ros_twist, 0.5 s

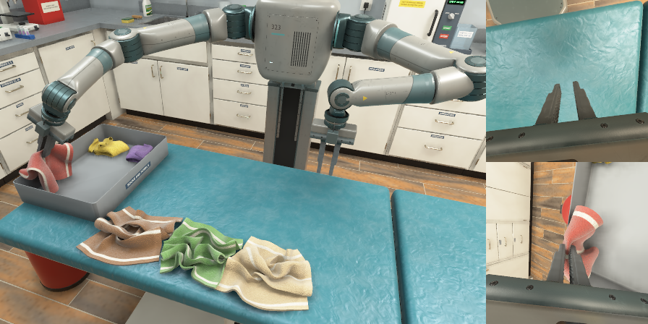R 709 -688 148, 0 -56 -83, 1 83 -56, 10. L 467 215 133, 0 0 -100, 0 100 0, 26. Base. Camera 1355 207 724, -79 -24 -56, -31 95 3

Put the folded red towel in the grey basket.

right_twist: {linear: {x: 0.001, y: 0.068, z: -0.064}, angular: {x: -0.02, y: 0.00, z: 0.00}}
right_gripper: {position: 0.007}
left_twist: {linear: {x: 0.000, y: 0.000, z: 0.000}, angular: {x: 0.00, y: 0.00, z: 0.00}}
left_gripper: {position: 0.026}
cmd_vel: {linear: {x: 0.000, y: 0.000}, angular: {z: 0.000}}
